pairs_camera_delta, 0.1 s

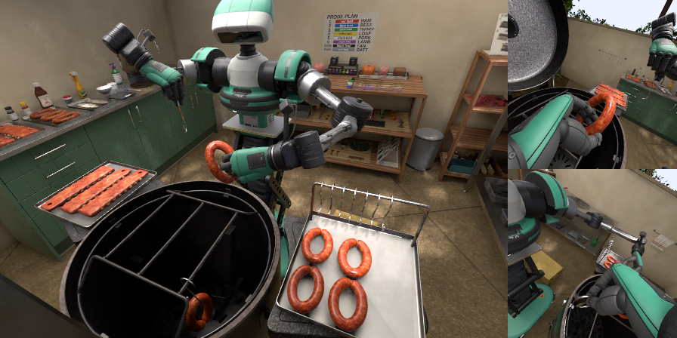R -233 -211 795, 14 70 70, 94 12 -31, 0, tips 12 41 124, 17 48 125, 6 45 63, -10 43 56, -22 41 51. L -47 -17 668, -32 10 94, 93 -17 33, 20, tips 15 -29 124, 23 -65 125, 6 -63 126, -11 -43 56, -22 -42 51. Base. Camera 1566, -6 -83 -56

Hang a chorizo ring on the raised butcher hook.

R: position x=+0 y=+0 z=+0 rotation rx=+0.0 ry=+0.0 rz=-0.1 thumb thumb_x=+5 thumb_y=+13 thumb_z=-4 index index_x=+2 index_y=-12 index_z=-5 middle middle_x=+0 middle_y=+0 middle_z=+0 ring ring_x=+0 ring_y=+0 ring_z=+0 little little_x=+0 little_y=+0 little_z=+1 | L: position x=-42 y=-16 z=+32 rotation rx=+4.7 ry=+7.9 rz=+12.2 grip=-14 thumb thumb_x=+1 thumb_y=-16 thumb_z=-5 index index_x=-1 index_y=+8 index_z=-2 middle middle_x=+0 middle_y=+8 middle_z=-3 ring ring_x=+0 ring_y=+1 ring_z=+0 little little_x=+0 little_y=+0 little_z=+0 | base forward=+0 left=+0 turn_left=+0.0
